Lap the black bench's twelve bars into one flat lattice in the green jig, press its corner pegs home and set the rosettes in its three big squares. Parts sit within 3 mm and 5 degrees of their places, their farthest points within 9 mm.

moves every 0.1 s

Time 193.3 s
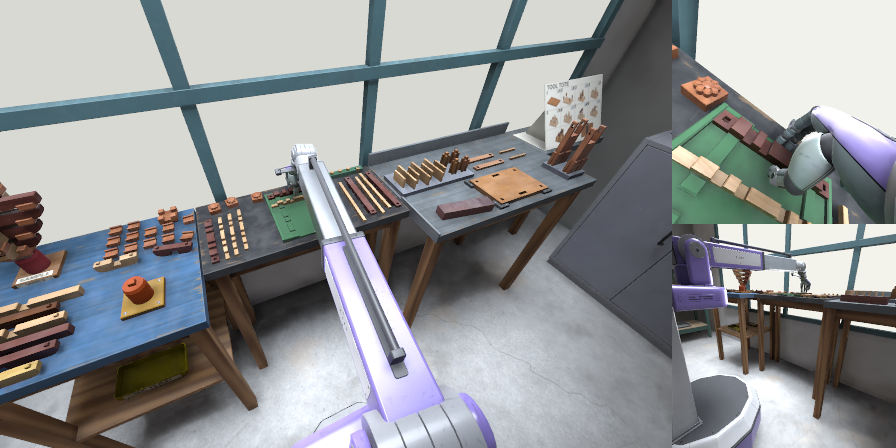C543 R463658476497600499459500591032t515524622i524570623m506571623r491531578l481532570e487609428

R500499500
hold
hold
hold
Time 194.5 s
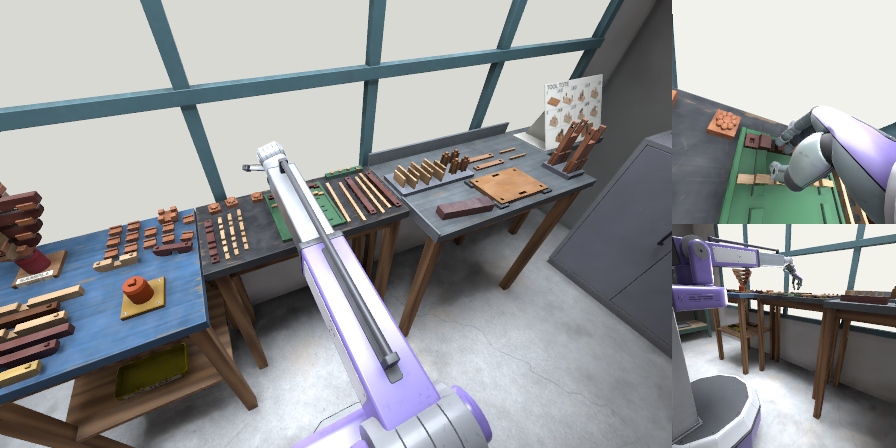C543 R452649461497600500505500600021t515530622i524567623m506565623r491531578l481532570e469601412

R477499469499528499500i500497500
R477499469499529499500i500497500
R477499468500529499500t500505498i499500500m500497499r500500499l501500500
R477499468500529499500t500501500i500499500m500499500r501500500
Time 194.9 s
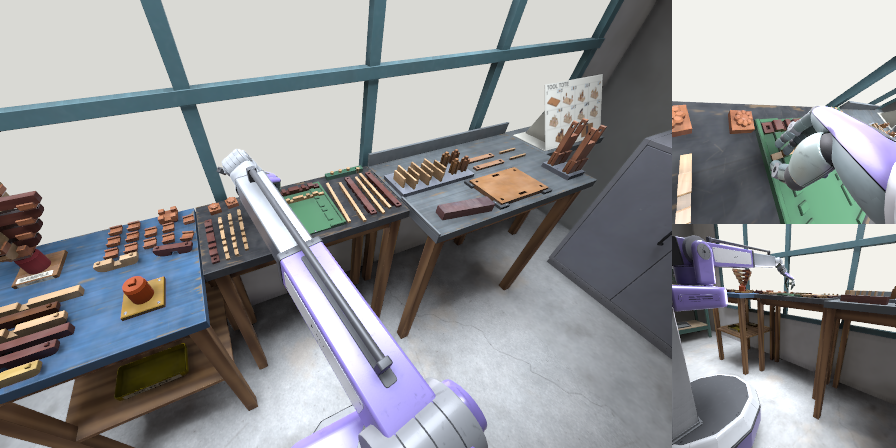C543 R443649450498600500539500592017t515532622i524565623m506563623r491531578l481532570e451601401

R477499468499528499500m500501500
R477499468499528499500m500501500
R477500468499528499500t500499500m500501500r499500500l500500501
R477500468499528500500r499500500
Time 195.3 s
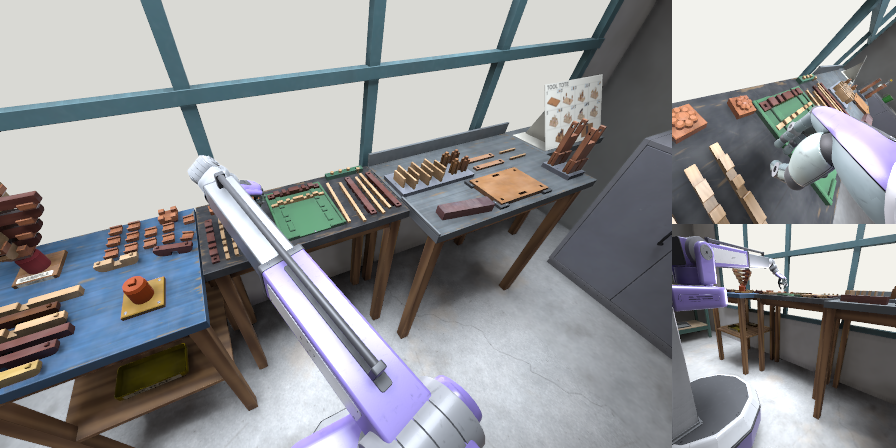C543 R433649435499600501575499566017t515532622i524564623m506564623r491531578l482532570e433601395

R478500470499527500500
R481501474499524500500
R485504480498518500500
R491506486498512500500
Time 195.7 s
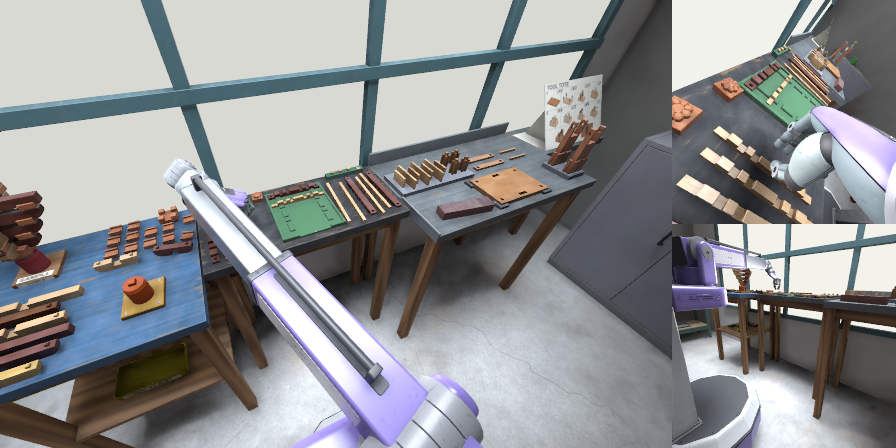C543 R425650426500600501592500540017t515532622i524564623m506564623r491531578l481532571e420602392

R496505493499506500500
hold
hold
hold
R501503500499500500500
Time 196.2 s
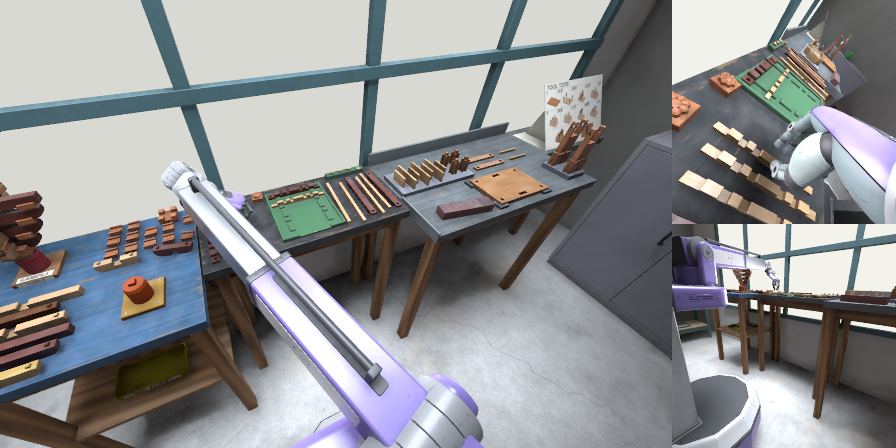C543 R425651425500600501593500537017t515532622i524564623m506564623r491531578l481532571e418603392

R501507500
R502512501499501500500
R502514501
R502514500
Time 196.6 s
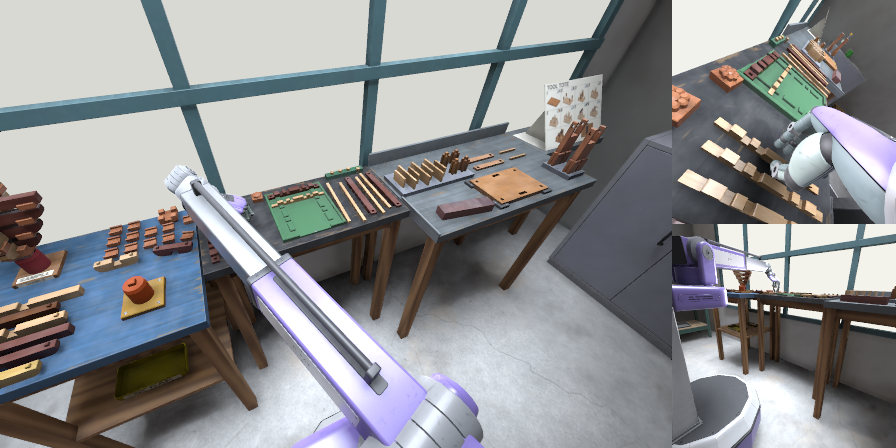C543 R425656425500600499593500536017t515532622i524564623m506564623r491531579l481532571e418607394

R501511499
hold
hold
hold
R501499500t500504500i500498500m500497500
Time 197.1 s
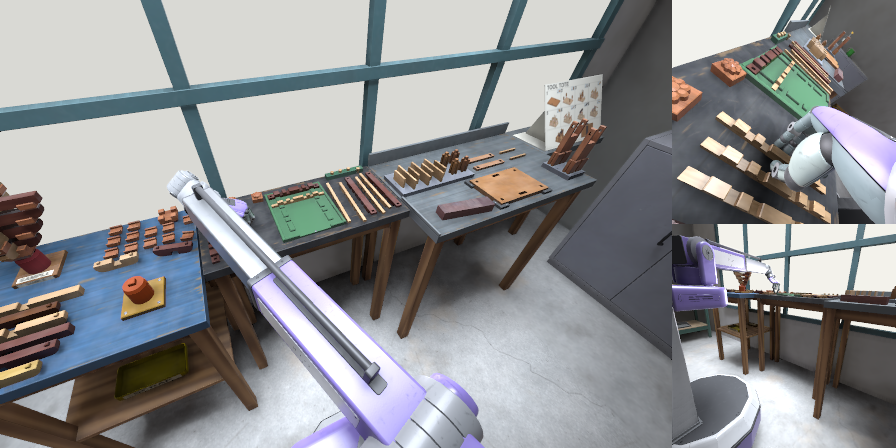C543 R425659425500600499593500536017t515532622i524564623m506564623r491531579l481532571e418610393

Rt500505500i500496500m500496500
Rt500505500m500496500
Rt500504500i500496499m500496500
Rt500499500i500496499m500499500
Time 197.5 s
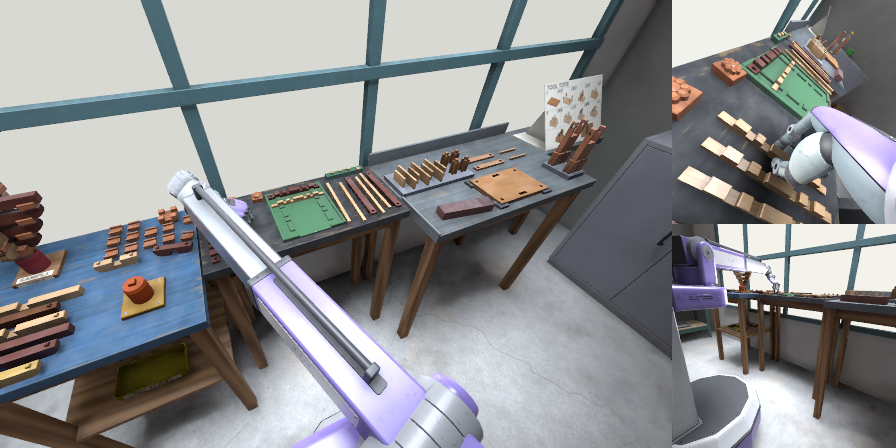C543 R425659425500600499593500536009t515536622i524560622m506560623r491531579l481532571e418610394

Ri500499500m500501500
Rt501505498m500498499r500500499l501500499
Rt501512496i499499500m500496498r500499496l501500497
Rt501513495i499495499m500493497l502499496
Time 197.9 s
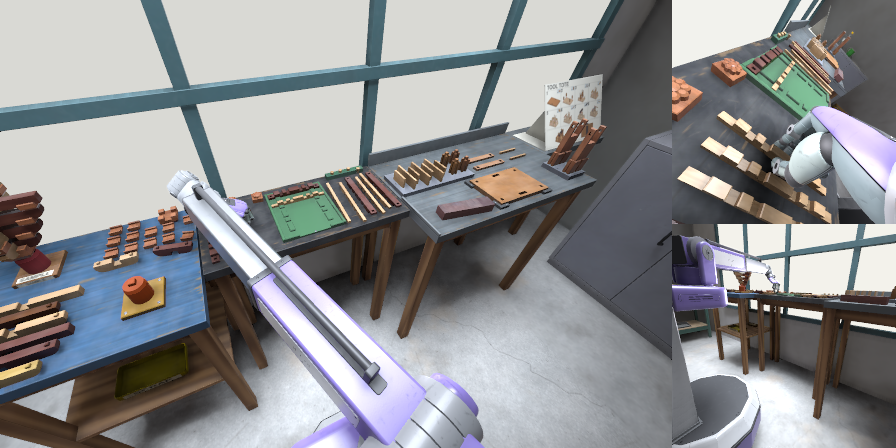C543 R425659425500600499593500536009t515536622i524560622m506560623r491531578l482532570e418610394

Rt501511496r500499496l502499496
Ri499493498r500499496l502500496
Ri499494499r500499496l502500496
Rr500499496l501499496
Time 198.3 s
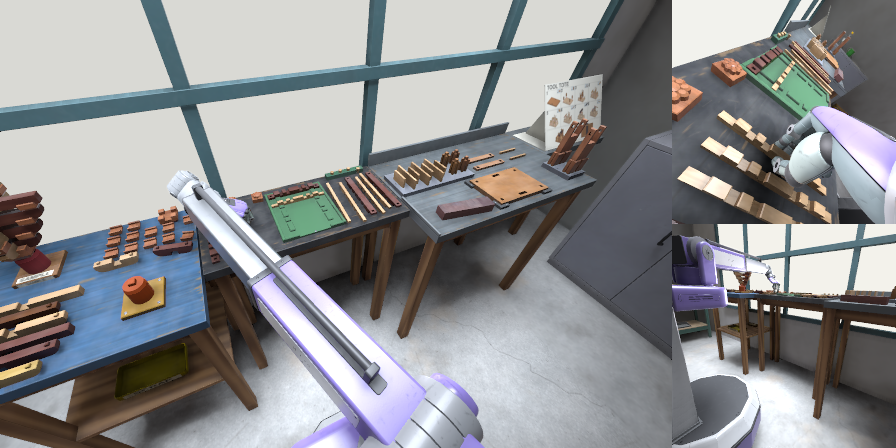C543 R425659425500600499593500536007t515537622i524559622m507559622r491530573l483531564e418610394

Rr500499496l501499496
hold
R501496500i499495499r500499496l500500497
R501486500
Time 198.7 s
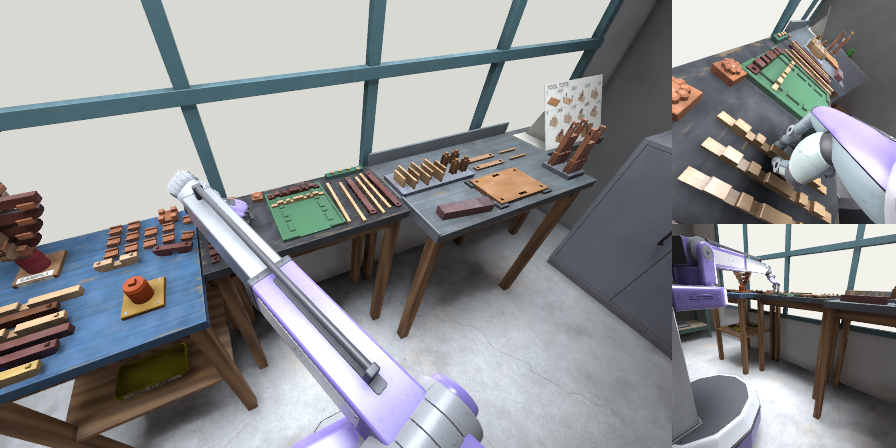C543 R425659425500600499593500536007t515537622i524559622m507559622r492529570l484530560e418610394

R503475500500498500500r500499496
R511473505501490500500r500500496l500501498
R520477511503482501500
R527486516504476501500
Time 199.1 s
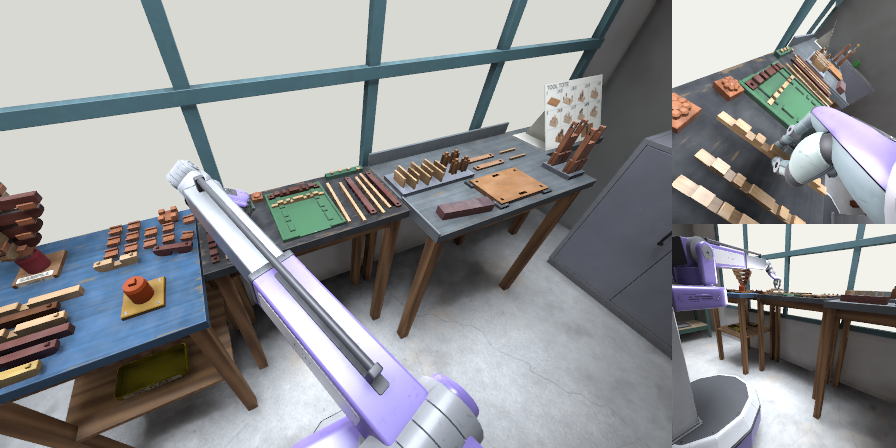C543 R427651427500600500590500544007t515537622i524559622m507559622r492528566l483531557e423602392

R530494518505473501500r500500497l501500500
R530498518505471500500
R531499518505471499500
R531499518505471499500
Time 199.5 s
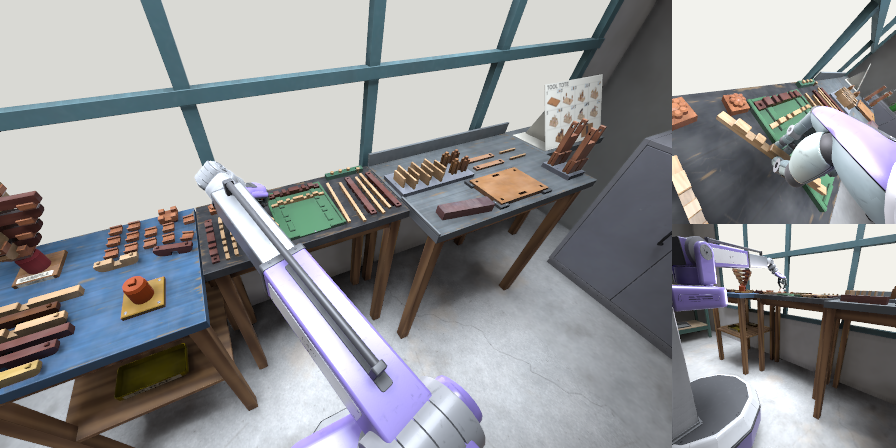C543 R438648434499600506566497575007t515537622i524559622m507559622r492528565l483531556e442602388

R531499518505471499500
R531499518506471499500
R531499518506472499500
R531500518506471498500
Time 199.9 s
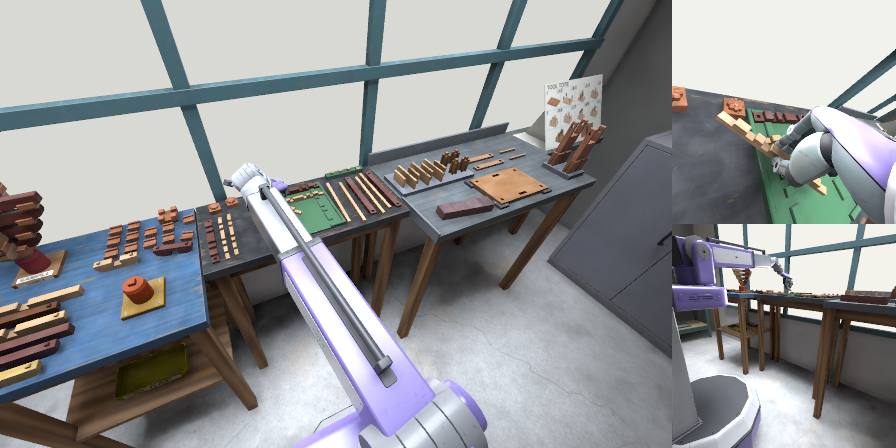C543 R450648442497599511531490594007t515537622i524559622m507559622r492528564l483531556e463604388

R531500519506471498500
R531500519506471497500
R531500519506472497500
R530501517506473497500
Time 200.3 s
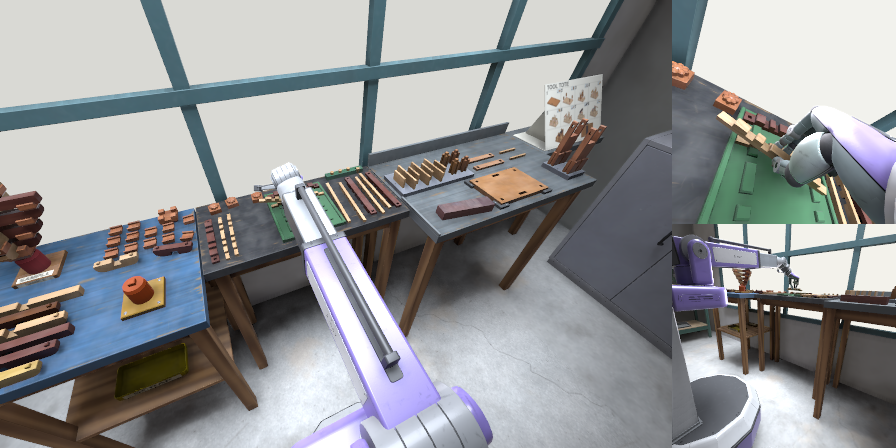C543 R464649451495598518486482597007t515537622i524559622m507559622r492528564l483531556e484607392

R527503515506476497500
R521506512504482497500
R513508508503488498500
R507506504
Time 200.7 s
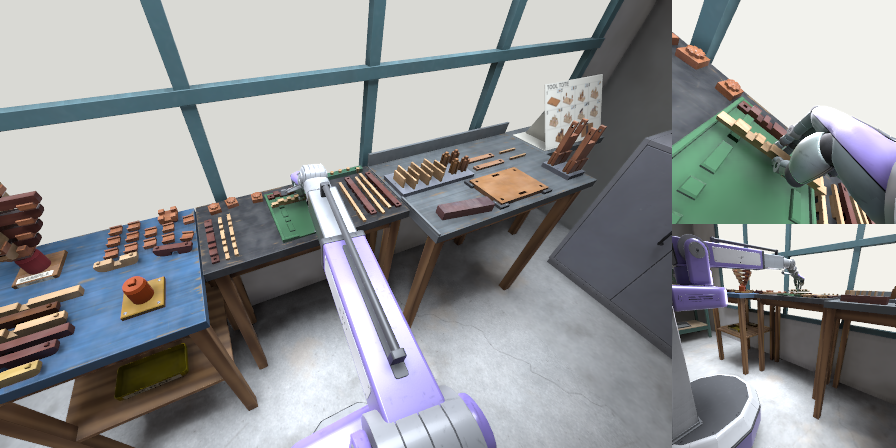C543 R467653455494597522461477589007t515537622i524559622m507559622r492528564l483531556e492612396

hold
hold
hold
R500504498499500500500
R500508498
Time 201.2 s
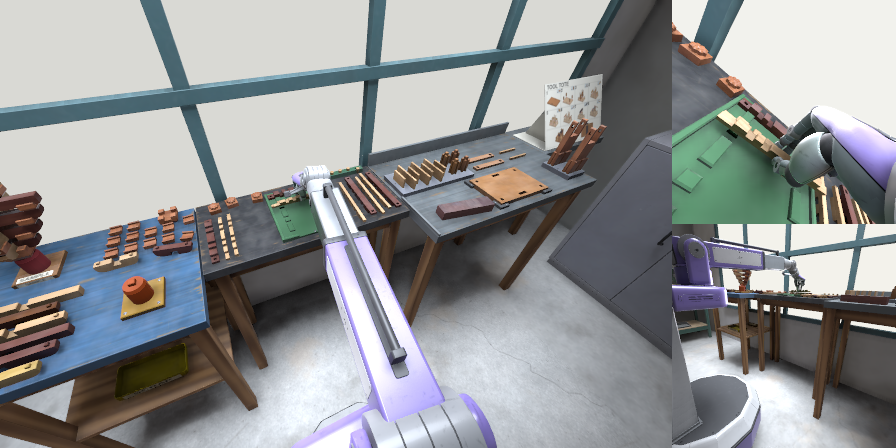C543 R472652457494597522458477588007t515537622i524559622m507559622r492528564l483531556e498611398

R500509498499500501500
R500507499
R499505499
R498503498499500502500
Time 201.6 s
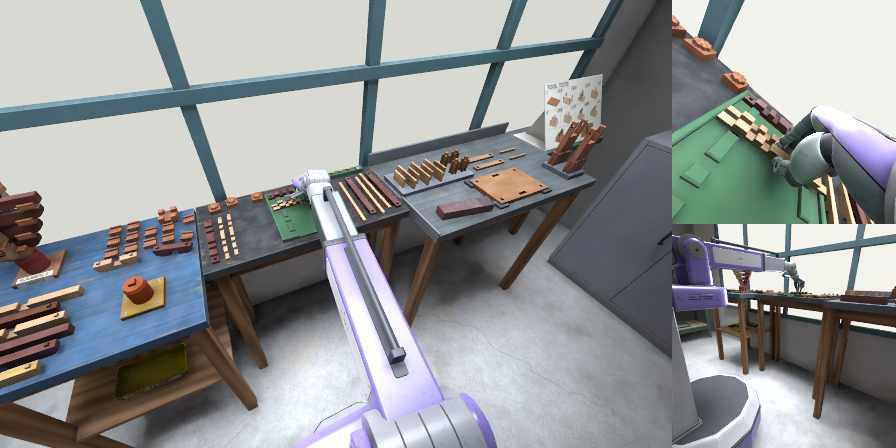C543 R472656456493597522459477588007t515537622i524559622m507559622r492528564l483531556e498614398

R499501498499500503500
R501501499499500503500
R502501498498500501500
R502500496497500499500
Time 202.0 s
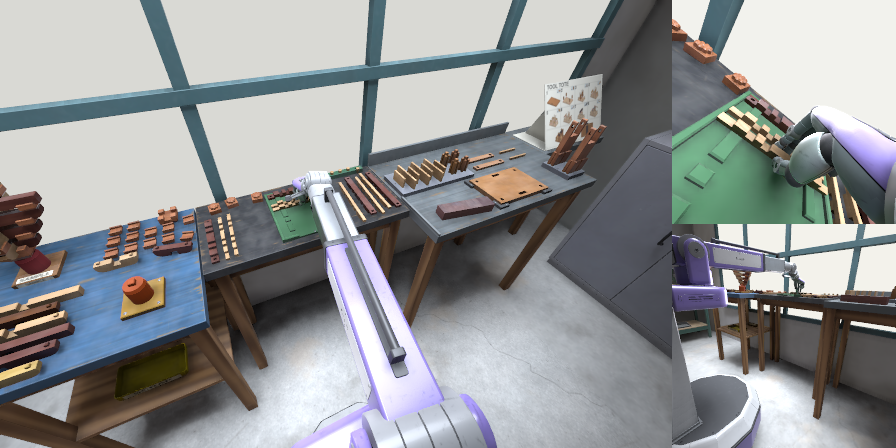C543 R467659454490598520460478589007t515537622i524559622m507559622r492528564l483531556e493617397

R501500498495500498500
R501500500494500497500
R501500501495500497500t500510497m499493498
R501500500
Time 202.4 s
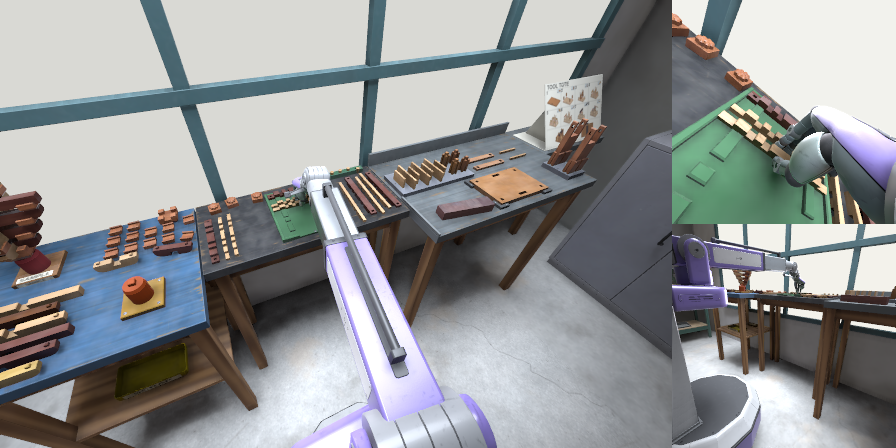C543 R472657456493599513459485590007t515537622i524559622m507559623r492528564l483531556e497613401

hold
R501499499
hold
hold
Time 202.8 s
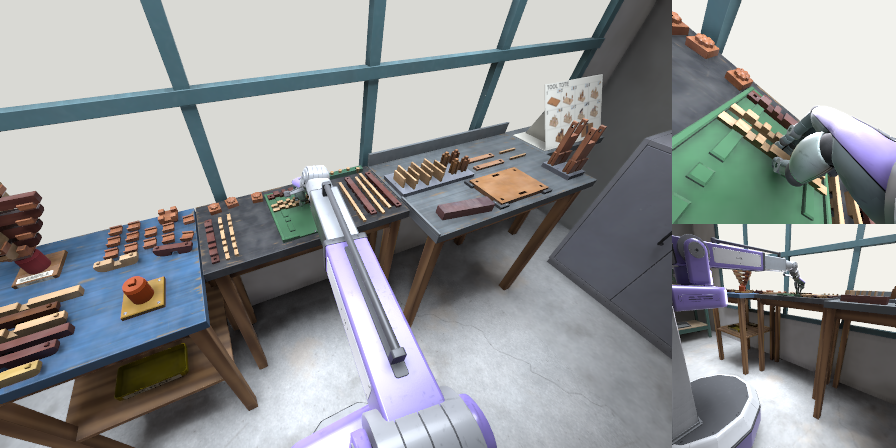C543 R472657456494599512459486590007t515537622i524559622m506559623r492528564l483531556e497613402

Rt500505498i500498499m500497498r500500499
Rt500501500i500501500m500501500r500500499l500500499
Rt500499500r499500500l500500499
Rr499500500l500500501
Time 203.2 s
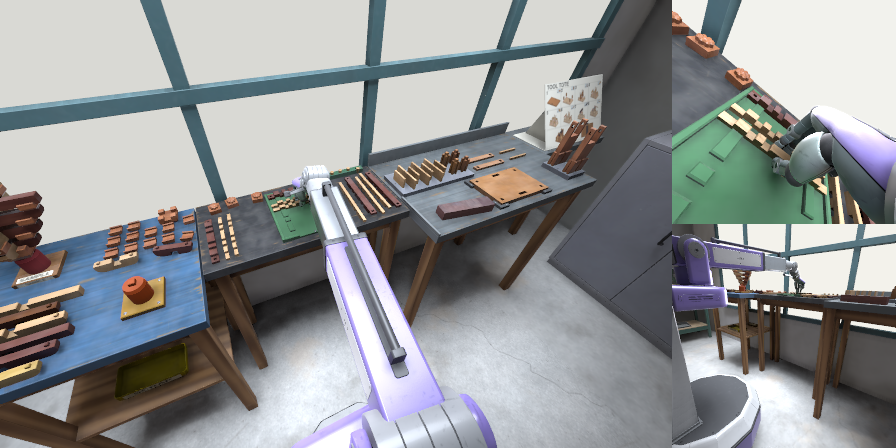C543 R472657456494599512459486590009t515536622i524561623m506561623r492528564l483531555e497613402

Rt500499500i500501500m500501500r500500501l500500501
Rt500498500r501500500
Rt500497500i500503501m500503500
Rr500500499
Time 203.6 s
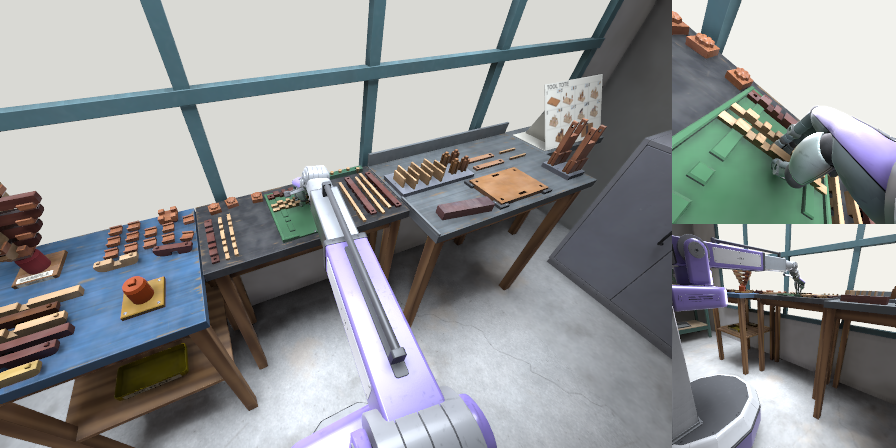C543 R472657456494599512459486590014t515534622i524563623m506563623r492528565l483531556e497613402

hold
Ri499500500
Ri500499500m500501500
hold
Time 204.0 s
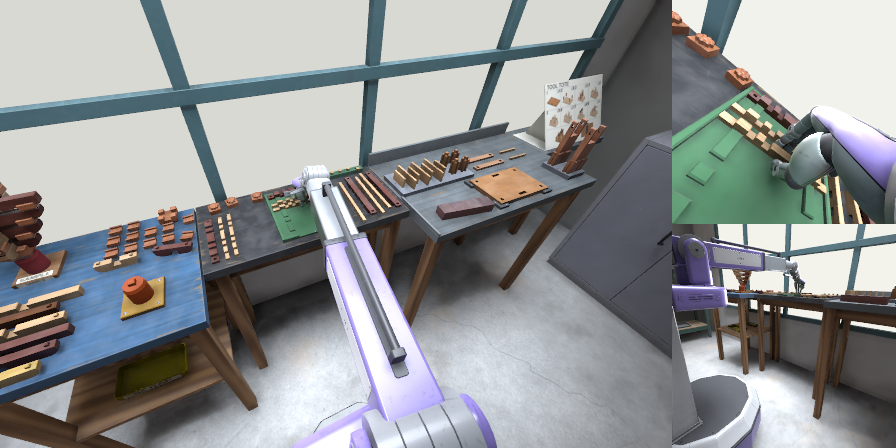C543 R467660454494599512459486590015t515533622i524563623m506564623r492528565l483531556e492615400

hold
Rm500501500
hold
R501494500
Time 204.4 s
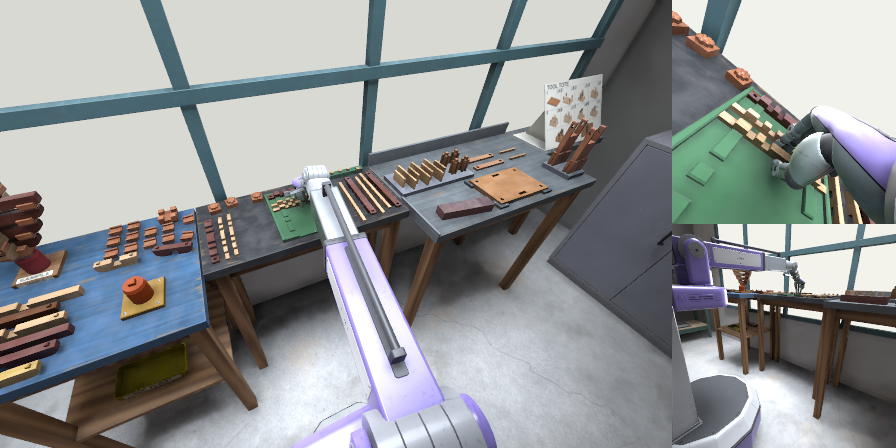C543 R472657456494599512459486590016t515533622i524563623m506564623r492528565l483531556e497613402

R501483500
R495477496499505501500t500499500m500499500r500500503l500500502
R485479489498513501500l500500508
R475486482497521501500t500498500i500501500r500502509l500499508
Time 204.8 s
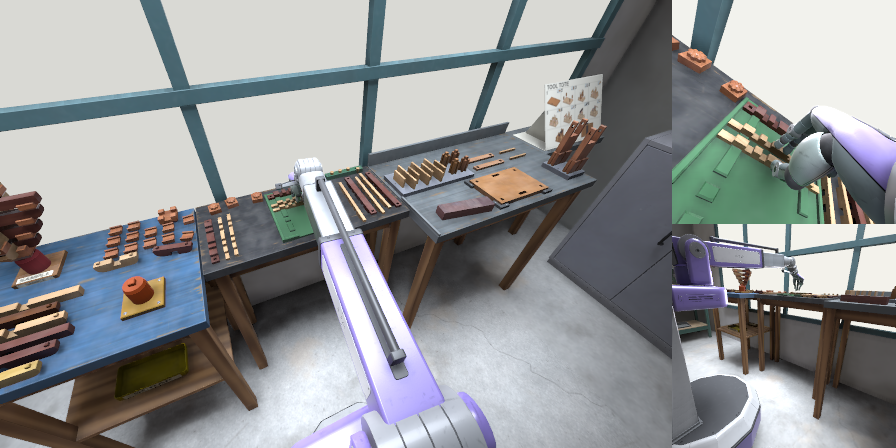C543 R468650453494599511470488595016t514532622i524563623m506564623r492528568l483531560e493606400

R470493479497526502500l500501507
R468497477497528502500r500501505l500501504
R467499477496528502500r499502505l500502507
R467499478496528501500t501500500
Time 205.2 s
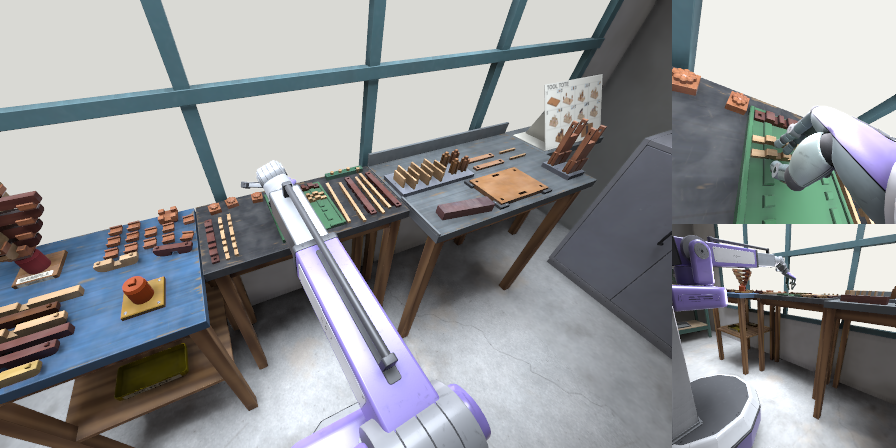C543 R450651443495600508509492599018t514531622i524564623m506563623r492531576l482532568e468606389

R468498478497528501500l500501502
R468498478497528501500l500501502
R467499477497529501500
R467499478497529500500
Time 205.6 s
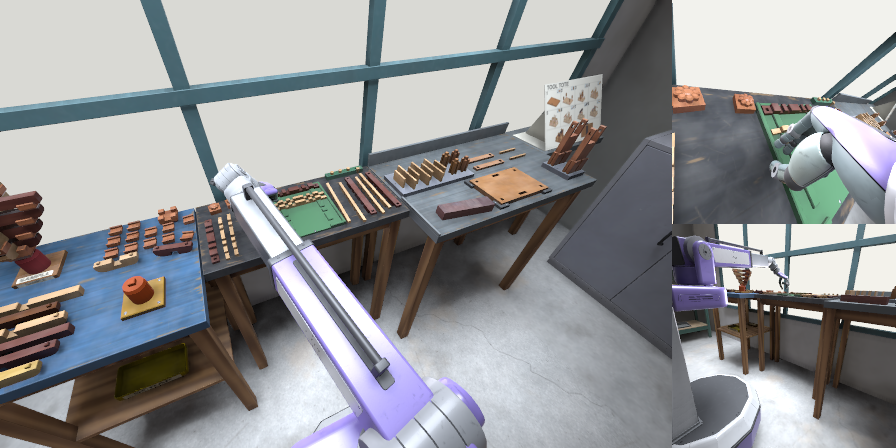C543 R442649435497600506547496588018t515531622i524564623m506563623r491532578l482532570e452603386

R468499478496528500500
R468499478496528500500l500500501
R468500478496528500500
R468501478497528500500
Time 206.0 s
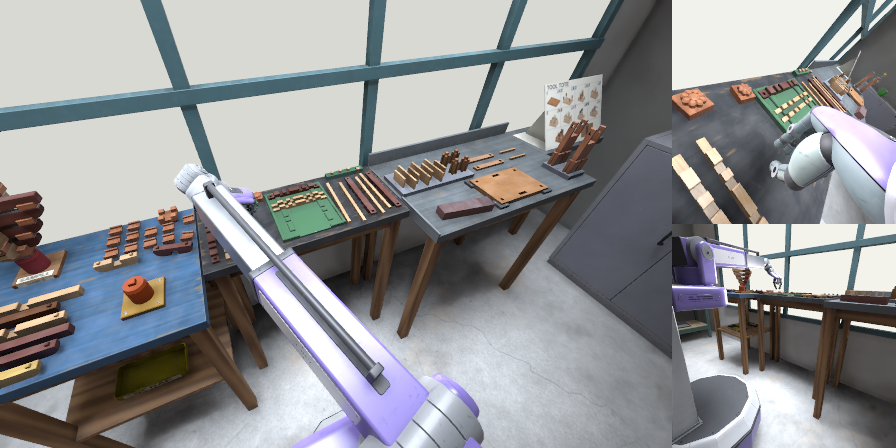C543 R428649426499600503577499563018t515531622i524564623m506563623r491532578l482532570e430601385

R471502480497526500500
R476505483497521500500
R483509488497515500500
R491509493498509500500
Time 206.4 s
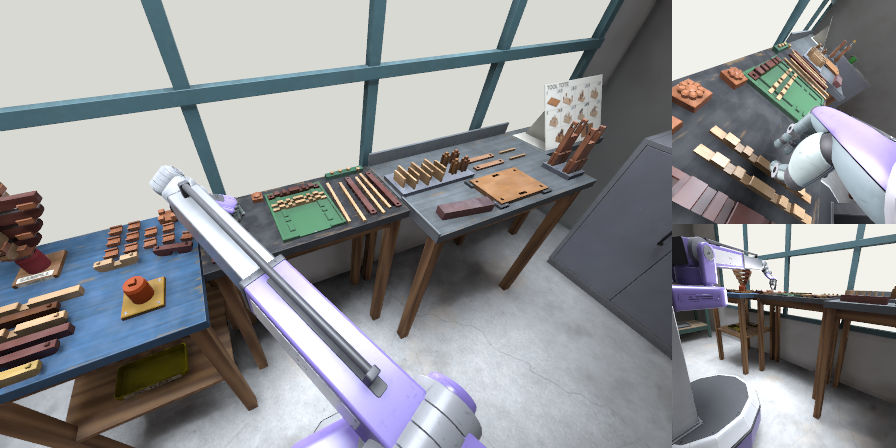C543 R419651420500600501591500540018t515531622i524564623m506563623r491532578l482532570e415603387

hold
hold
R501499500
hold
R501500500
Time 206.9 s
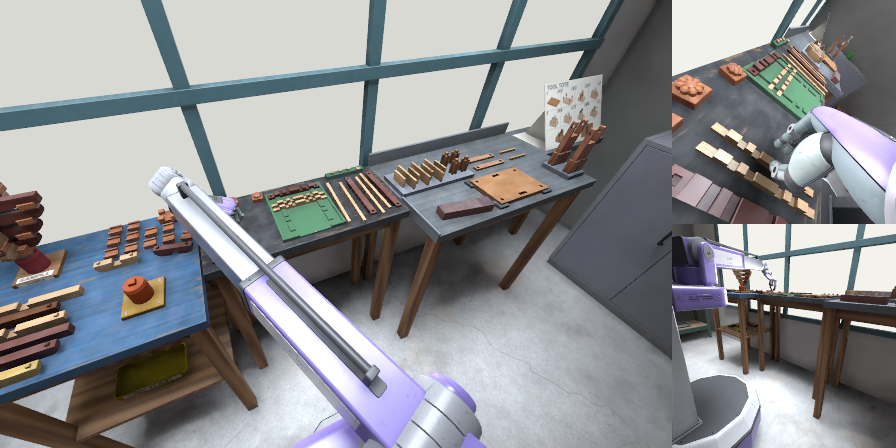C543 R419652419500600500592500539018t515531622i524564623m506563623r491532578l482532570e413604388

R501503500
R500507500
R500512500
R500515499
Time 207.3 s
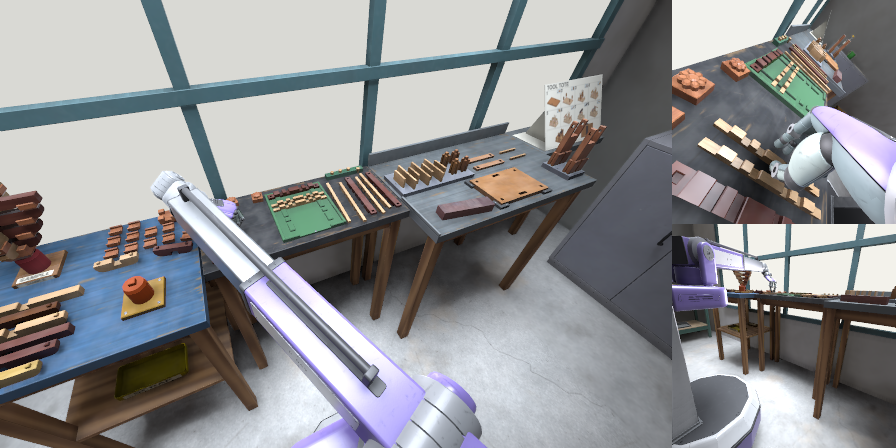C543 R418656419500600500592500539018t515531622i524564623m506563623r491532578l482532570e413607388

R502514500
R503511500
R503505501
hold
